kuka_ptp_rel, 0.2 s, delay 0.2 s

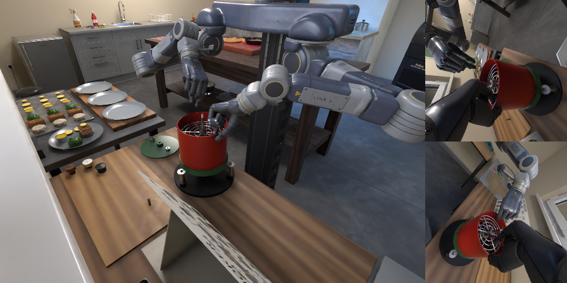R joints 38 74 -61 136 77 -87 6, 308 -40 271, 26 -4 -96, 18 98 1, 11, tips 15 28 125, 15 66 126, 6 43 74, -10 40 66, -21 39 60. L joints 76 80 -88 133 93 -53 -58, 353 119 216, 50 -8 -86, 18 98 1, 0, tips 16 -43 122, 17 -54 123, 7 -45 63, -10 -43 56, -22 -42 51. Torso joints 594. Base. Camera 741 526 582, -56 -61 -56, -74 67 0

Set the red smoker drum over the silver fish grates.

R: GRIP(92.8)
R: SET_thumb({thumb_x 0.5, thumb_y -17.4, thumb_z -2.7})
R: SET_index({index_x 4.8, index_y 15.7, index_z -3.3})
R: SET_middle({middle_x 0.6, middle_y 45.0, middle_z 21.6})
